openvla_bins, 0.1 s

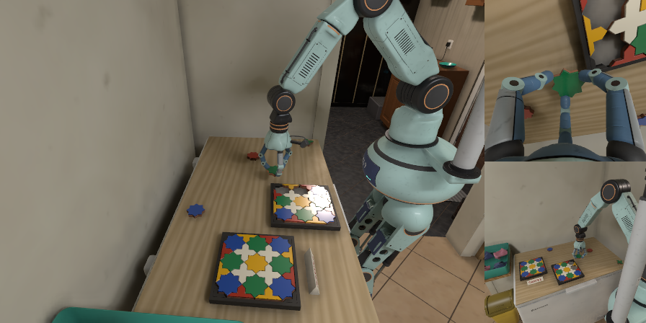R 121 23 958, 1 85 53, -81 32 -49, 46, tips 0 -30 146, 28 16 146, -27 16 146. Base. Camera 591, -1 -85 -52

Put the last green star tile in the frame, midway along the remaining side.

141 135 116 128 125 126 57 128 128 128 128 128 128 128 128 128 128 128 128
